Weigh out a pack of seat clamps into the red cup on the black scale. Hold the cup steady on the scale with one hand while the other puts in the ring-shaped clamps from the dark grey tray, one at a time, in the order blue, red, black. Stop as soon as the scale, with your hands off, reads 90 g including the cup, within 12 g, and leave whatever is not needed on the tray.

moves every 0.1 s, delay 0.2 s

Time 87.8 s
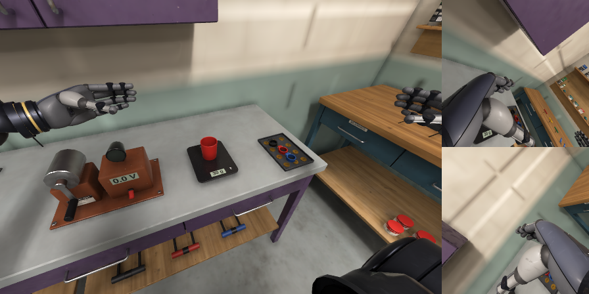C541 R596539328418504557556492582096t515488623i521606624m504606625r487607622l472604602e605616258 L446539338599507511511497401096t515512623i521394624m504394625r487393622l472396602e385594254

hold
Rm500498500
Ri498500500m500481499r500489501l500498501
Ri496500500m500456485r500458494l502476507
Ri495500500m502445462r502437467l506446496
Rm502460457r503450448l507439468
Ri498500500m502483469l505462455
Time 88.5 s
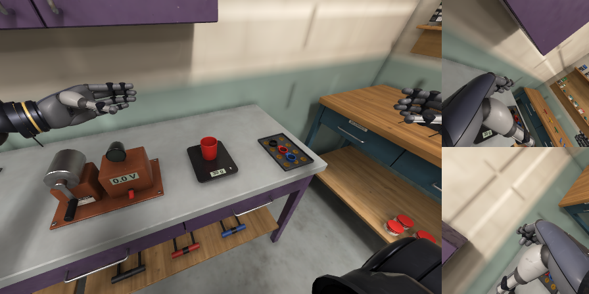C541 R596539328418504557556492582086t515488623i518605624m504572617r487576620l473588608e605616258 L446539338599507511511497401096t515512623i521394624m504394625r487393622l472396602e385594254

Rl501489465
Rm500499494l500500486
Rt500501500i500499500m500500496r500501495l500501494 Lt500499500i500501500m500501500r500501500l500501500
R499505503499501499500t500509501i500491501 L502503503r500505500l500503502
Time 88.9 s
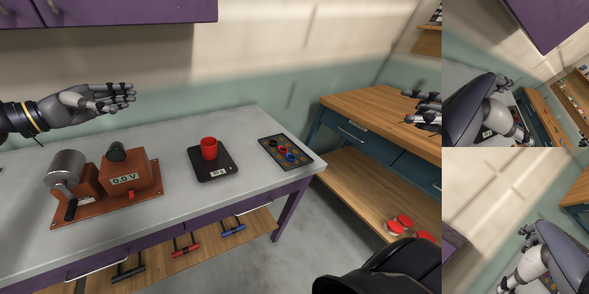C541 R596539328418504557556492582072t515488623i515605624m506544578r490539571l478538564e605616258 L446539338599507511511497401096t515512623i521394624m504394625r487393622l472396602e385594254

R496512508497502497500t500513501i500488501 L505508507500499502500t500485503i500508502m500506500
R494520514494504495500t500515501i500485501 L508514512499498503500t500497501i500503501m500504500
R492526519492505494500t500513500i500486500 L511518515499497504500
R491530521490506493500t500513500i500487500 L513521518499496505500
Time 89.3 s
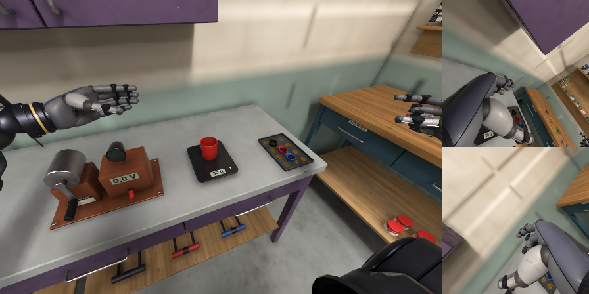C541 R595543330419508558558493581056t515498624i516594625m506544575r490540566l478539560e604617257 L447542340599508512512497401091t515504625i521399625m504398625r488398622l472398604e385595255

R491530521489507492500t500514500i500488500 L514523520499495506500
R491529520489507492500t500512500i500488500 L514524520498495506500
R491528520490507491500t500510500i500488500 L514524520498495506500
R491527520490507491500t500509500i500488500 L514524520499495507500
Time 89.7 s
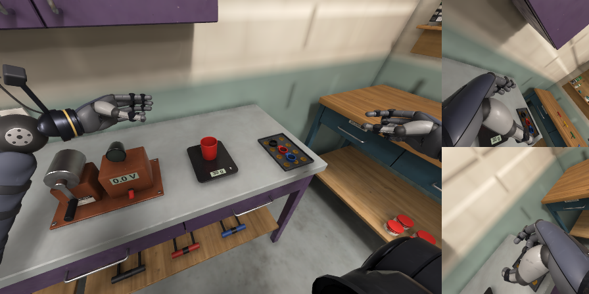C541 R592557340426525563565498576031t515515624i516578625m506544575r490540566l478539560e604617253 L453552348597516517518496402094t515508624i521399625m504398625r487398622l472399604e388596257

R491526519489507492500t500509500i500496500 L515523520499495508500
R492526519489507492500t500508500i500495500 L515523521498495507500
R492526519489507492500t500504499i500494499m500500499r500500499l500501499 L515524520498495507500
R491527519489507492500t501515495i502481494m500500497r500500497l501501498 L514525520498495507500
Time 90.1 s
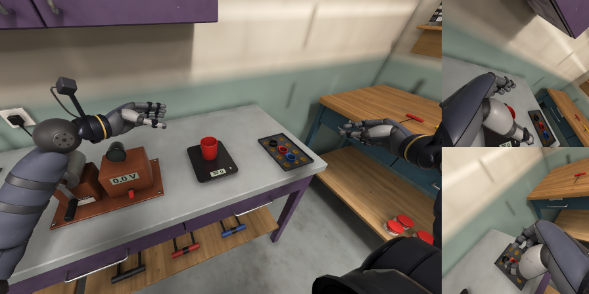C541 R588571350439546564573502568013t515528625i516566625m506544575r490540566l478539560e609613253 L460564359593528524526496404095t515508624i521399625m504398625r487398622l472399604e393596263

R491527519489507492500t500506499i500494499m500500499r500500499l501500500 L514524519499495507500
R491527519490507491500t501515496i502489496m500500498r500500498l500500498 L515525519499494507500
R492528519490507491500t500496501i499505502m500500501r500500501l500500501 L515526519499494507500e519506511
R491530519489507492500t499492503i498510503m500500502l500500501 L515526518498495506500e520507511
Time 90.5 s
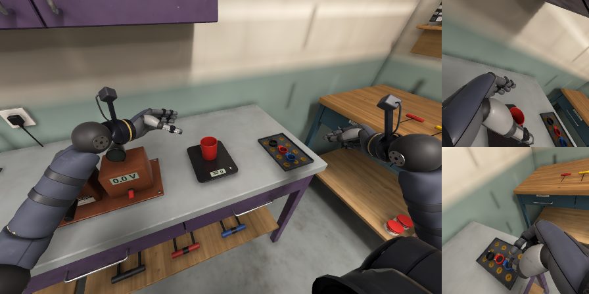C541 R585582357450561562579503561000t516537622i517554623m506544573r490540565l479539559e613608257 L465574366588537530533497406095t515508624i521399625m504398625r487398622l472399604e398597266

R491531520489506492500m500500502r500500502e513475526 L515526517498496506500
R491533520489506492500e511474527 L515527516499496506500e514500509
R490535519490507492500e507475530 L515527515499496506500e507494509
R491535516492505494500e503482526 L513526513499497504500e503492508
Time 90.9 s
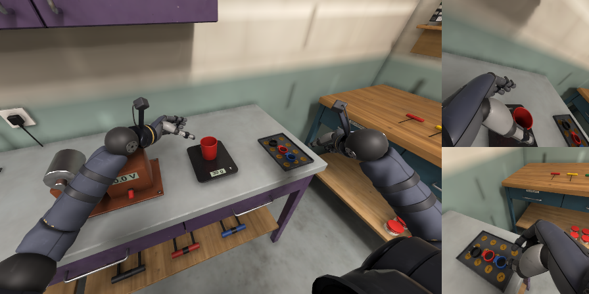C541 R582598366467578553586502551008t515531625i515563626m506544574r490540566l479539560e619597269 L473587375581547535540499409095t515508624i521399625m504398625r487398622l472399604e407599272

R494534513495503496500 L511524510e504497505
R495529510 L509520506500499500500
R496522506 L507514503
R498513502499500500500 L504509501
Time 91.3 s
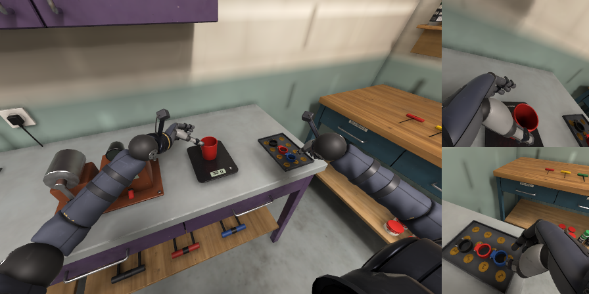C541 R579613372475584549589500546008t515530625i515563626m506544574r490540566l479539560e620592277 L478598380578550537543500410095t515508624i521399625m504398625r487398622l472399604e409598274

R499505500
R500501500500500500500
hold
hold
